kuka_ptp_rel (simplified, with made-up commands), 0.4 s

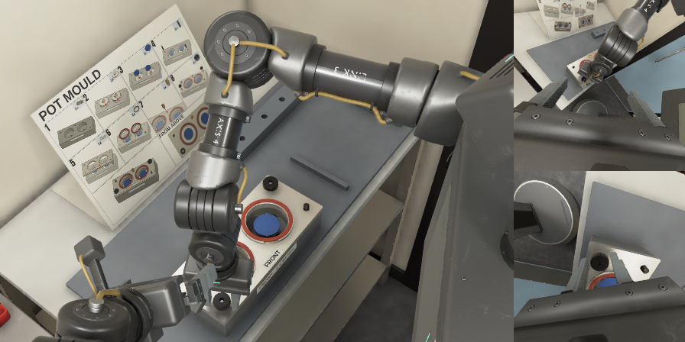R joints 95 10 -127 108 -54 -6 -91, 447 -112 919, 1 1 -100, 100 9 1, 40. L joints 88 36 -65 118 -62 16 -66, 459 36 1233, -4 -75 -66, -91 -24 32, 110. Torso joints 841. Base. Camera 223 426 2001, 17 -61 -78, -97 -26 -1

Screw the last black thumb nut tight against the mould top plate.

R: PTP_REL {A1 0.06, A2 -0.14, A3 -0.09, A4 -0.06, A5 0.06, A6 0.04, A7 -1.14}
R: GRIP(15.7)
L: PTP_REL {A1 -0.02, A2 0.05, A3 0.01, A4 0.00, A5 0.01, A6 0.03, A7 -0.04}
